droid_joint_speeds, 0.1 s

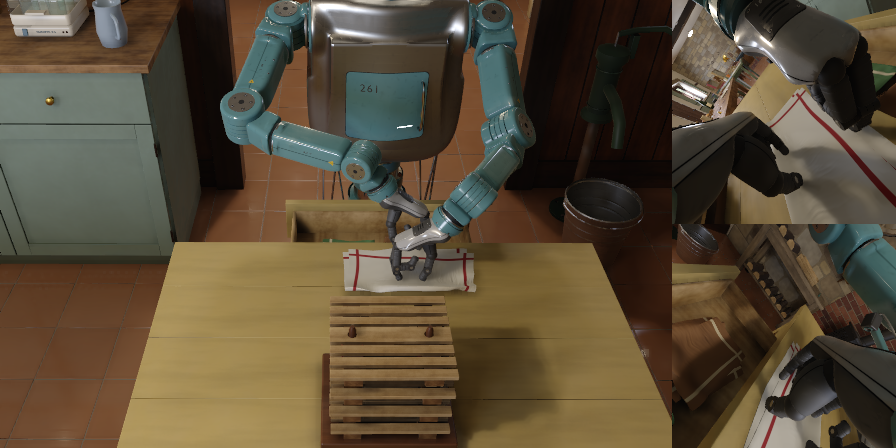R joints 84 20 -88 88 79 -47 -28, 528 31 820, 21 0 -98, 1 100 0, 18, tips 15 24 124, 15 70 126, 6 44 74. L joints 72 6 -45 51 71 -75 -65, 626 29 821, 13 0 -99, 0 100 0, 19, tips 15 -23 124, 15 -71 125, 7 -44 74. Torso joints 229. Base. Camera 1661 -129 1779, -78 0 -62, 0 100 0

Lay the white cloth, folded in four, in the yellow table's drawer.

[0.00, 0.00, 0.00, 0.01, -0.01, 0.00, 0.01, 0.82, 0.000, 0.000, 0.000, 0.000, 0.000, 0.000, 0.000, 0.000, 0.000, 0.00, 0.00, 0.00, 0.02, 0.00, 0.00, 0.01, 0.80, 0.000, 0.000, 0.000, 0.000, 0.000, 0.000, 0.000, 0.000, 0.000, 0.000, 0.000, 0.000, 0.00]
